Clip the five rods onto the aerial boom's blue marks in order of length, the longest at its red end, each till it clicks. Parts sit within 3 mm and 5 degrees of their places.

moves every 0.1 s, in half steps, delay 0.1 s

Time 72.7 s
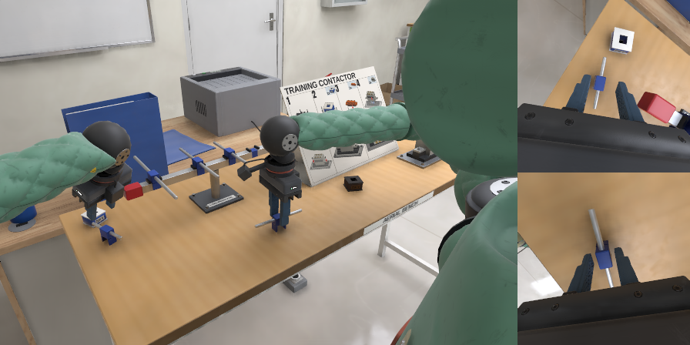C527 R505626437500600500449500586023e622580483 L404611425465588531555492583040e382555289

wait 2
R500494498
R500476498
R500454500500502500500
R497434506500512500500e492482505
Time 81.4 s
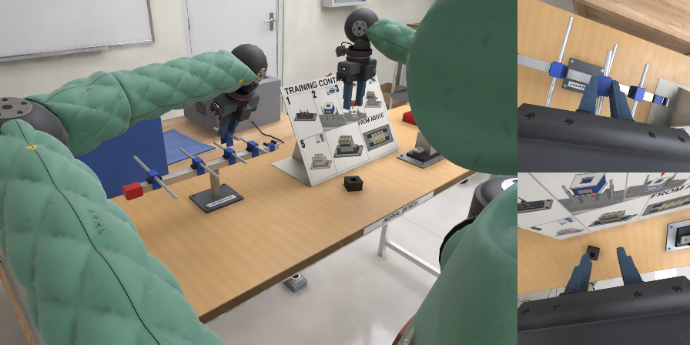C527 R561580512500600500580500560040e668569460 L474586480470588536576499565019e422538350

L595496568500510500500
L589496566500508502500
L583496559500506502500
L566496546
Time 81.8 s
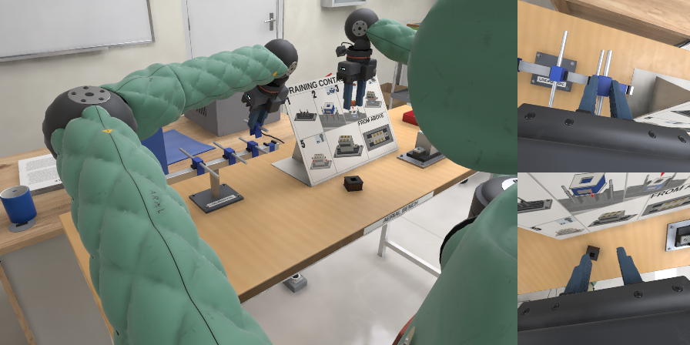C527 R561580512500600500580500560040e668569460 L492586495472589537579500561019e439538364

L546496530502502500500
L521494514
hold
hold
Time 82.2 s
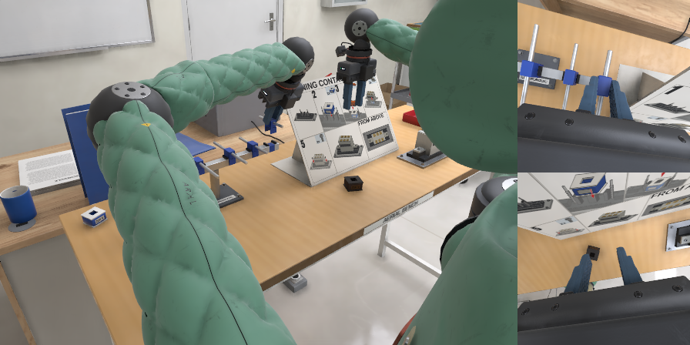C527 R561580512500600500580500560040e667569461 L501586501472588537580500560019e450539371

hold
L500516498
L500534498502502502500
L500544498
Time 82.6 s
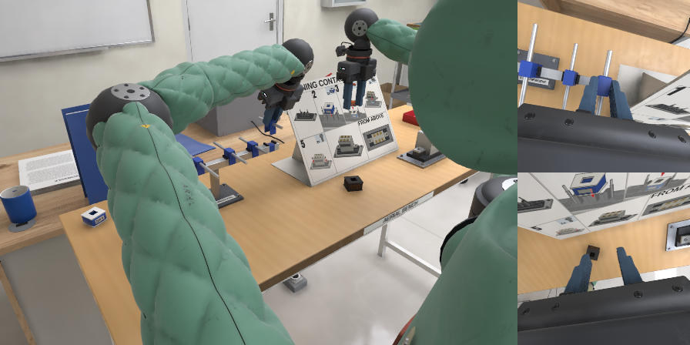C527 R561580512500600500580500560040e667569461 L501589501472588538580500559019e450539371

L500538496
L500532496
L500522496
L500516496
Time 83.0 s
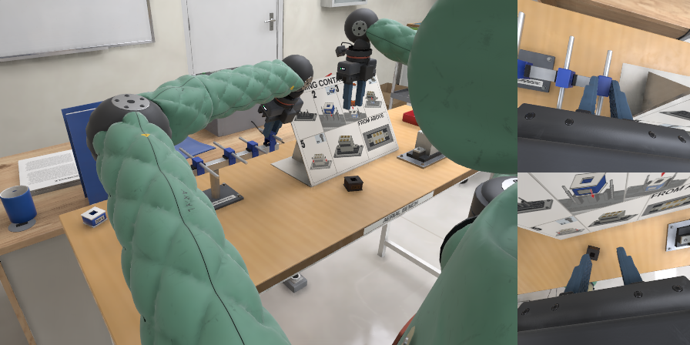C527 R561580512500600500580500560040e667569461 L500597501472588538581500559019e449543372

L500518496
L500518496
L500516496
L500502496
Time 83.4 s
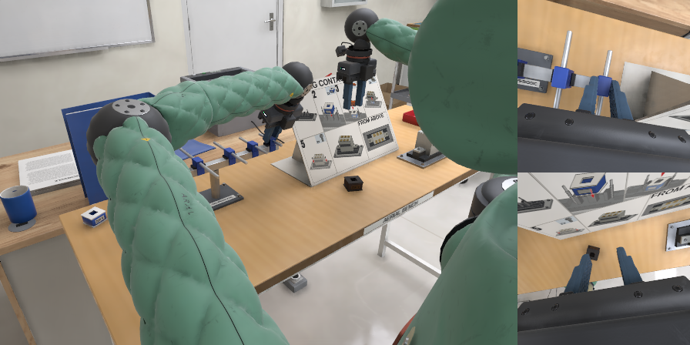C527 R561580512500600500580500560040e667569461 L500601501472588539581500559019e448545372

L500496496
L500494496
hold
R500494496
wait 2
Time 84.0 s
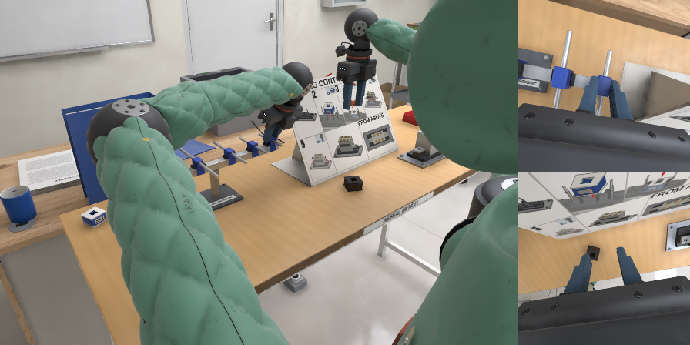C527 R561580512500600500580500560040e667569461 L500601501472588538581500559019e448545372

hold
L500494496500500502521
hold
hold
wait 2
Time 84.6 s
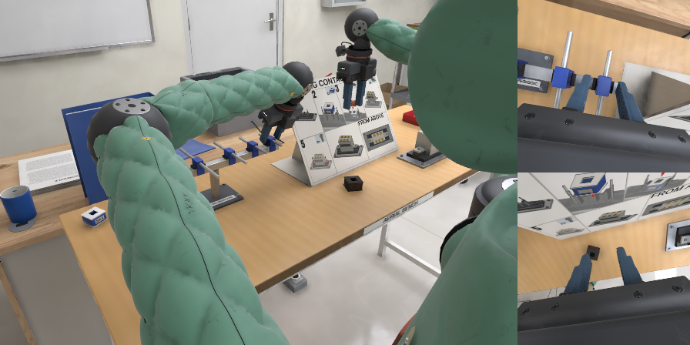C527 R561580512500600500580500560040e667569461 L500600501471588538581501559040e448545372

hold
L502486496
L503466494
L514450477
L532446449e499480494
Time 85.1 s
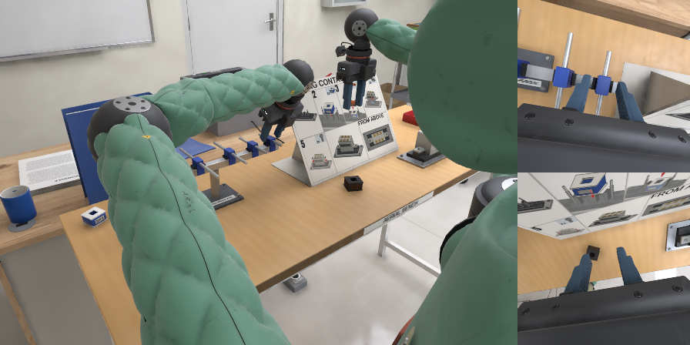C527 R561580512500600500580500560040e667569461 L501598501471588538581501559040e449544372

L548444428e493478489
L553436418
L553430422
L548430426
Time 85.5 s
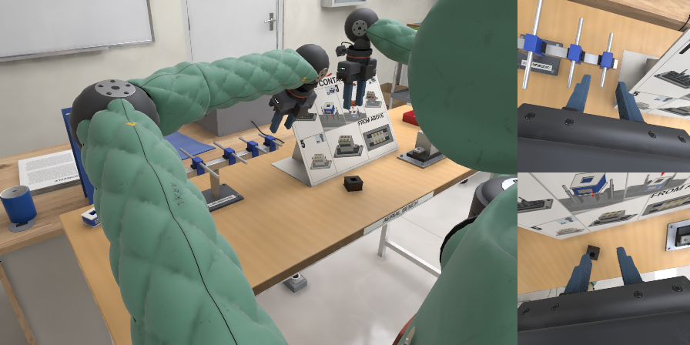C527 R561580512500600500580500560040e667569461 L509587489471588539581501559040e446536368

L539438439
L532452453
L521470470
L509486485
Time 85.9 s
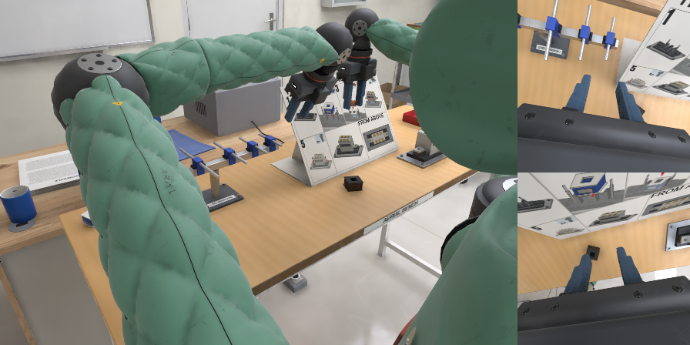C527 R561580512500600500580500560040e667569461 L517575476471588539581501559040e445527364

L501494494
hold
hold
hold
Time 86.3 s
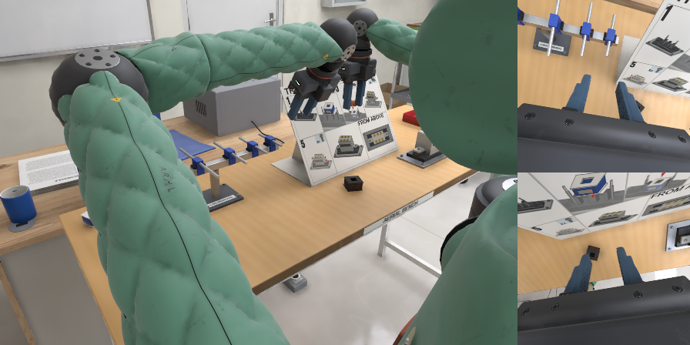C527 R561580512500600500580500560040e667569461 L518573475471588538581501559040e445526363

hold
L500496496
hold
hold
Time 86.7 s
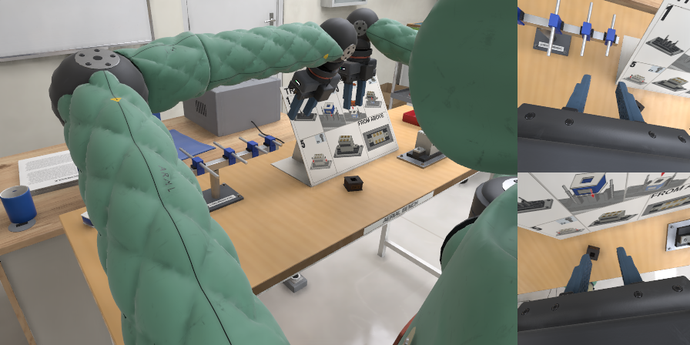C527 R561580512500600500580500560040e667569461 L518573475471588538581501559040e445526363

L500496496
hold
hold
hold
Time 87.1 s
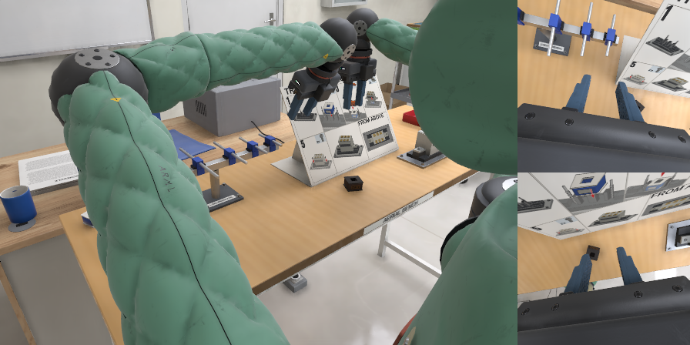C527 R561580512500600500580500560040e667569461 L518573475471588538581501559040e445526363

done
